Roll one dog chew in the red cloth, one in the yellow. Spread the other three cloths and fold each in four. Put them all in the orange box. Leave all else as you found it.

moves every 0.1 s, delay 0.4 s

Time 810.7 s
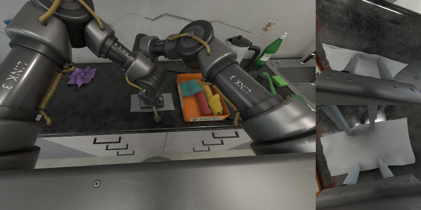C556 R494628355503596471400500491053e531540329 L496628332497596529400500491053e455520325 E497556

R500501499 L500501500
R500502499 L500502501
R500504499 L500503501
R500504499 L500504501
R500504499 L500504501
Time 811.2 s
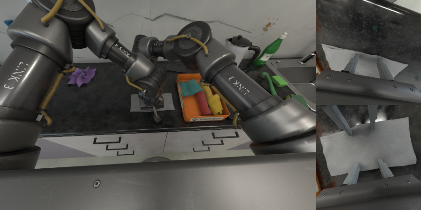C556 R494628355503596471400500491053e531540329 L496628332498596529400500491053e455520325 E497556

R500505499
R500505499500500500495 L500504501499500500495
hold
hold
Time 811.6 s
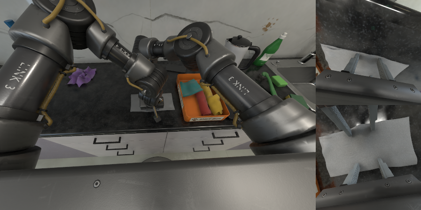C556 R494629355503596471400500491053e531541330 L496628332498596529400500491053e455521325 E497556

R500504500
hold
hold
R501504500499500500494 L499504501500500500494
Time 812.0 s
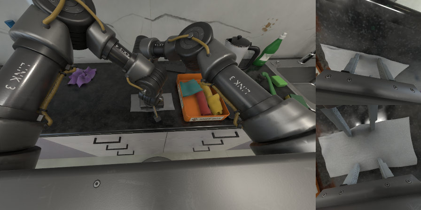C556 R494629355502596471400500491049e532541331 L496628332498596529400500491048e455521325 E497556

hold
hold
hold
R500505500500500500494 L500504500500500501495
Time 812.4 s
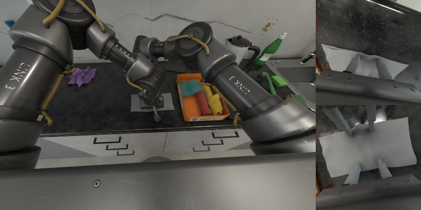C556 R494629355502596471400500491043e532541330 L496628332498596529400500491043e455521325 E497556

hold
hold
R500504500
R500504500500500500495 L499504500499501500494
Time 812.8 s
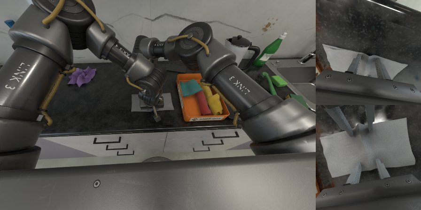C556 R494629355502596471400500491037e532541330 L496628332498596529400500491037e455521325 E497556

hold
L499504501499500500500
R500505500
R500505500499500500494 L499504501500500500494
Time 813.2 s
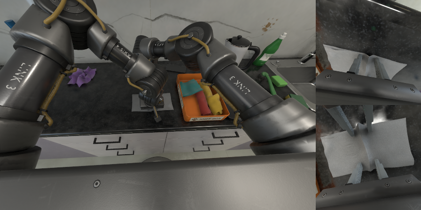C556 R494629355502596471400500491032e532541331 L496628332497595530400500491031e455521325 E497556

hold
R500504500
hold
R500505500500500499494 L499505500499500501495
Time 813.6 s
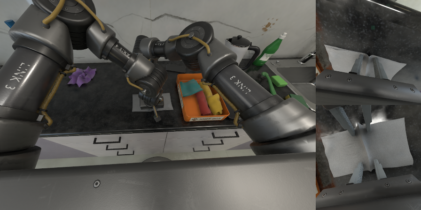C556 R494629355502596471400500491026e532541331 L496628333498596529400500491026e455521325 E497556

hold
L499504500
R501504500
R501504500500500500494 L499505500499500500494
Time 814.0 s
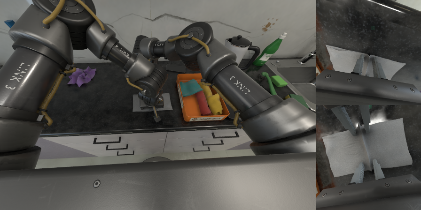C556 R494629355502596471400500491021e532541330 L496628333498595530400500491021e455521325 E497556

hold
R500505500
L499504500
R500504500499500500492 L499504500500500500492
